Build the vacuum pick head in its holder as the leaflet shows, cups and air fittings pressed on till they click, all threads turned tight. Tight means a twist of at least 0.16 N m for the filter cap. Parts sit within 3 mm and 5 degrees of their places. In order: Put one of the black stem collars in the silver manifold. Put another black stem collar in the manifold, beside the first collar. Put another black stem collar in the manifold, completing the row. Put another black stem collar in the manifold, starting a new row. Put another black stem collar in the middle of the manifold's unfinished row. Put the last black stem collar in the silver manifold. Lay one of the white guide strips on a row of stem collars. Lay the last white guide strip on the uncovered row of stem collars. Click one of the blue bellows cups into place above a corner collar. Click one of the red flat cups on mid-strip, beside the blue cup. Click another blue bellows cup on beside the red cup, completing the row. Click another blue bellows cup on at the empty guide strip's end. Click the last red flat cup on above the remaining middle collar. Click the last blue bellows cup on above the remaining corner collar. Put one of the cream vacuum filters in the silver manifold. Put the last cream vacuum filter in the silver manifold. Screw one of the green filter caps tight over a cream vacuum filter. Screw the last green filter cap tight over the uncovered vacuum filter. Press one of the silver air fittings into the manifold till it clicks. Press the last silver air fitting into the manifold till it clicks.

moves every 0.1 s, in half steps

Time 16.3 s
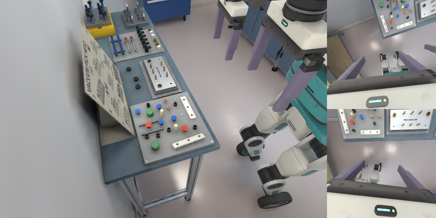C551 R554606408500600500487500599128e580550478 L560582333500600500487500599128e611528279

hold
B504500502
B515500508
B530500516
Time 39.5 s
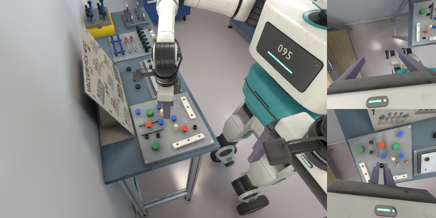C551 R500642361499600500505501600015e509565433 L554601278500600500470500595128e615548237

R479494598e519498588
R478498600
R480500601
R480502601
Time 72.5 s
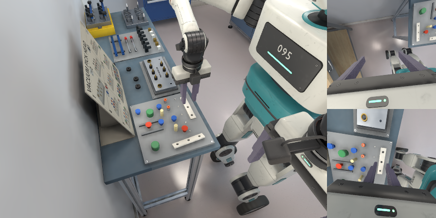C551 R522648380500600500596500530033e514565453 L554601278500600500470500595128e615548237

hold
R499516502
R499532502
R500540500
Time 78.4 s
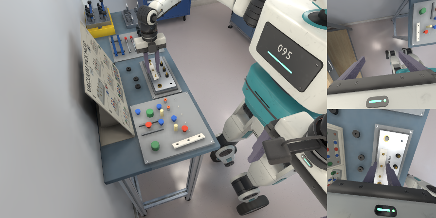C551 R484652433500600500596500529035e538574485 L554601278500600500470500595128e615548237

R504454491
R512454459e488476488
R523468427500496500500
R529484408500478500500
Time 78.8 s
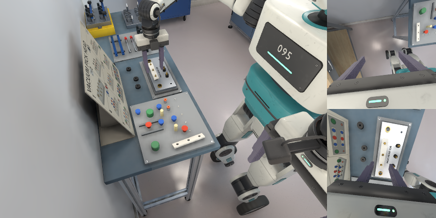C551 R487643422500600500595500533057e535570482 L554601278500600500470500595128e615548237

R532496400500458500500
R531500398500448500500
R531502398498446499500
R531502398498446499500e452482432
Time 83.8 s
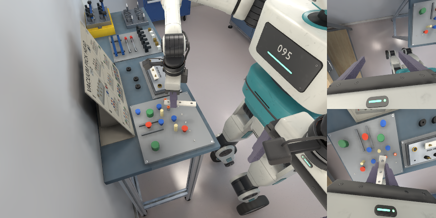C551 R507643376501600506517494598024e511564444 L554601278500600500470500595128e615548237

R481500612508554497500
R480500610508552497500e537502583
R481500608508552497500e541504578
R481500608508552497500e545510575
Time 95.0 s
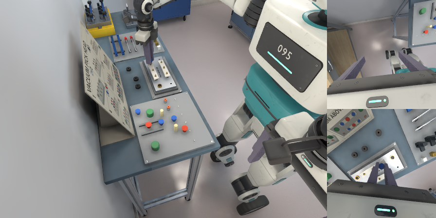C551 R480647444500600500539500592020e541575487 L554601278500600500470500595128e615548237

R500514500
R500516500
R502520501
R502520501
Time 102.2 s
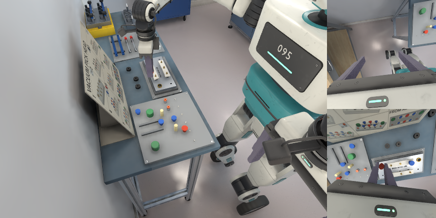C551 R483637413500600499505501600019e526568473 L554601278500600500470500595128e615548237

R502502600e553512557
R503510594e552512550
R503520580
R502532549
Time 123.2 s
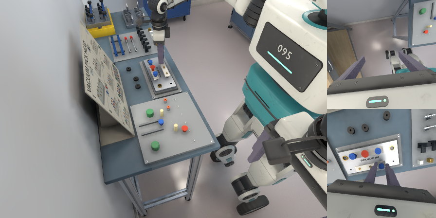C551 R494649448500600500505500600030e553579494 L554601278500600500470500595128e615548237

R503454488
R509456456
R519472421
R524488401e450472470
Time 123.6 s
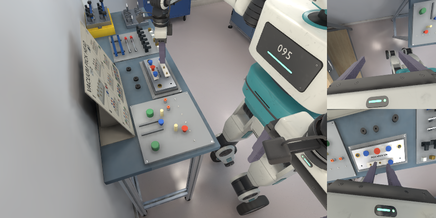C551 R497640436500600500505500600035e549577492 L554601278500600500470500595128e615548237

R526498395
R524500394
R527502393
R527500393
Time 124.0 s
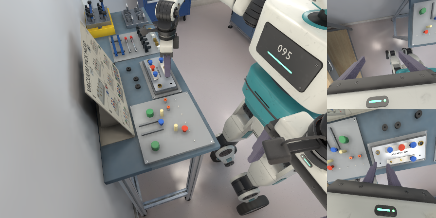C551 R503640412500600501505499600035e535570482 L553601278500600500470500595128e615548237

R525500393e435470431
R525502393
R524502394
R524502394
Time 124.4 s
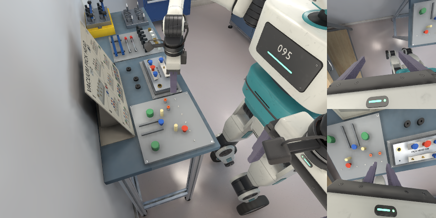C551 R507640392500600501505499600035e521565465 L554601278500600500470500595128e615548237

R525500393e453482406
R527504393e460484400
R524510394e467492399
R524522401e474502402
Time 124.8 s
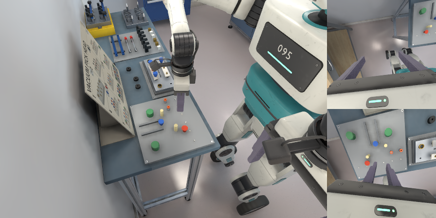C551 R514642366500600501505499600035e511561442 L554601278500600500470500595128e615548237

R522530409
R516530431
R510524454
R504514478
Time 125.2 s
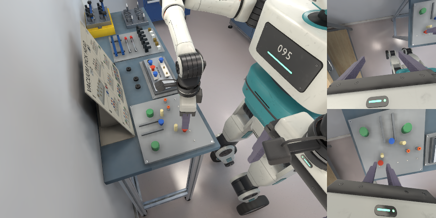C551 R517648352500600501505499600035e508564425 L554601278500600500470500595128e615548237

hold
hold
R500500500
R500502500
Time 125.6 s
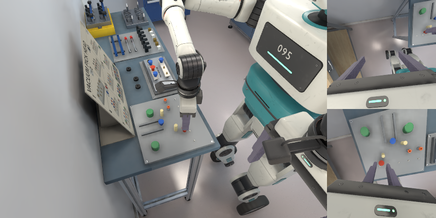C551 R517648352500600500505500600035e508565424 L554601278500600500470500595128e615548237

R500512500
R500526500
R498534499
R500534500
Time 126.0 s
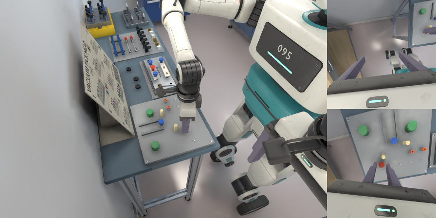C551 R517654352500600500505500600035e508567424 L554601278500600500470500595128e615548237

R500528500
R500520500
R500510500
hold
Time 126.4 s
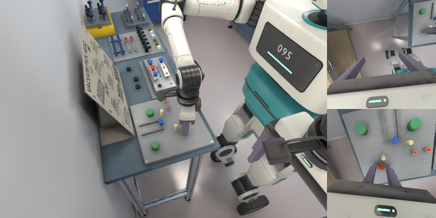C551 R517658352500600500505500600035e507570423 L554601278500600500470500595128e615548237

hold
R500500500500500500481
hold
hold
hold
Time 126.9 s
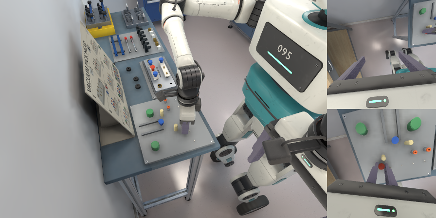C551 R517658352500600500505500600022e507570423 L554601278500600500470500595128e615548237

hold
hold
hold
hold
R500478500
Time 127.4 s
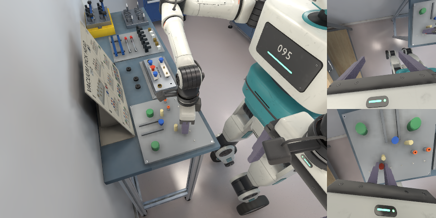C551 R517658352500600500505500600019e507570423 L554601278500600500470500595128e615548237

R500452500
R499428502
R497418512e510454522
R490434542
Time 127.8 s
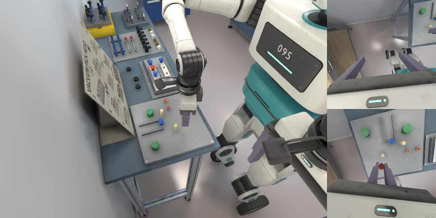C551 R517646352500600500505500600019e509562426 L554601278500600500470500595128e615548237

R484460574
R477482593
R477494597
R477500597
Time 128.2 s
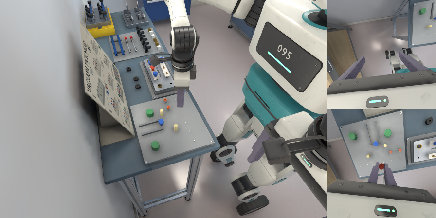C551 R512638371500600499505501600019e513561446 L553601278500600500470500595128e615548237

R476502599e537510596
R478502600e544508591
R479500598
R477500597
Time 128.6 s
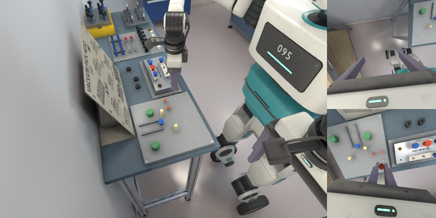C551 R508638393500600499505501600019e522564467 L554601278500600500470500595128e615548237

R476500599
R476500599
R477500597
R477500597
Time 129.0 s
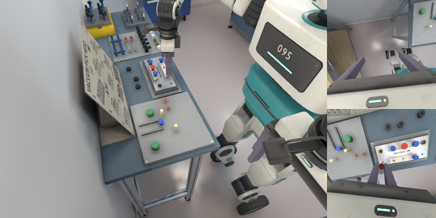C551 R503638415500600499505501600019e536571483 L554601278500600500470500595128e615548237

R477502597
R478510591
R481520579
R488532550
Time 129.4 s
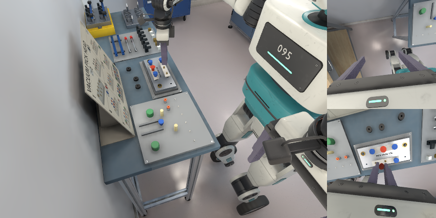C551 R498640435500600499505501600019e548576491 L554601278500600500470500595128e615548237

R495536520
R498524504
hold
hold
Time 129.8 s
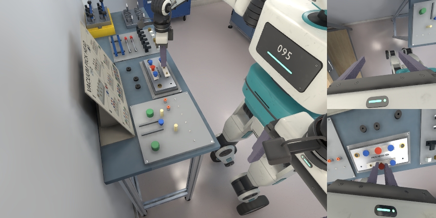C551 R497645437500600500505500600021e549577492 L554601278500600500470500595128e615548237

R503500499500500500504
hold
R500500500500500500504
R500502500
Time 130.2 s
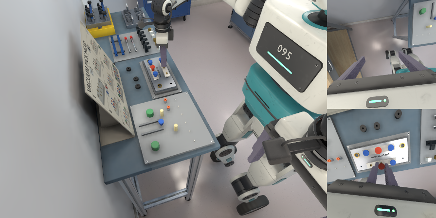C551 R497645437500600500505500600023e549577492 L554601278500600500470500595128e615548237

R500506500
R500508500
R500510500
R500512500
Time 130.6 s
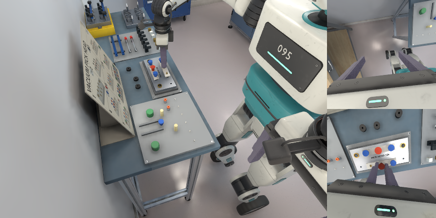C551 R497647437500600500505500600023e549577492 L554601278500600500470500595128e615548237

R500514500
R500516500
R500520500
R500520500
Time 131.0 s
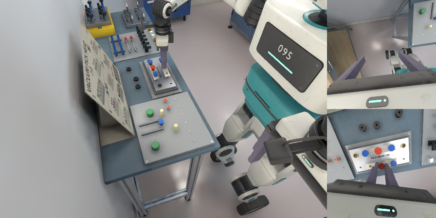C551 R497648437500600500505500600024e549578492 L554601278500600500470500595128e615548237

R500512500
R500502500
R500498500
R500496500
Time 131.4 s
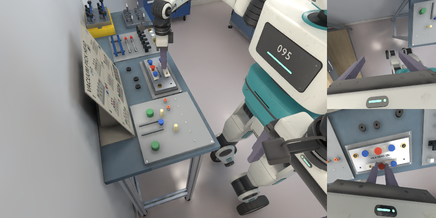C551 R497648437500600500505500600024e549578492 L553601278500600500470500595128e615548237

hold
hold
R500498500
R500502500500500500510
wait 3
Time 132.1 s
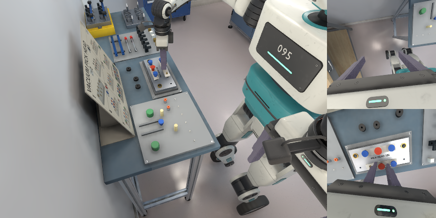C551 R497649437500600500505500600034e549578492 L553601278500600500470500595128e615548237

hold
hold
R501478498
R500458491
R499458464e476480485
